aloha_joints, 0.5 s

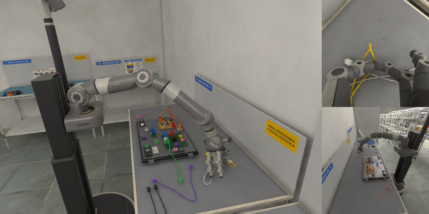R joints 12 74 -26 57 11 34 106, 785 -383 39, 27 -34 -90, -81 -58 -2, 0, tips 0 -13 158, 30 96 176, 0 6 161, -30 94 176. Torso joints 882. Base. Camera 302 -1188 739, 18 92 -36, 98 -21 -6
[0.201, 1.295, -0.453, 1.001, 0.189, 0.600, 1.854, 0.00, 0.000, -0.013, 0.158, 0.030, 0.096, 0.176, 0.000, 0.006, 0.161, -0.030, 0.094, 0.176, 0.882, 0.000, 0.000, 0.000]

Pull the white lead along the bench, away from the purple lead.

[0.191, 1.309, -0.479, 0.981, 0.193, 0.622, 1.898, 0.00, 0.000, -0.006, 0.154, 0.030, 0.095, 0.176, 0.000, -0.005, 0.154, -0.030, 0.094, 0.176, 0.882, 0.000, 0.000, 0.000]
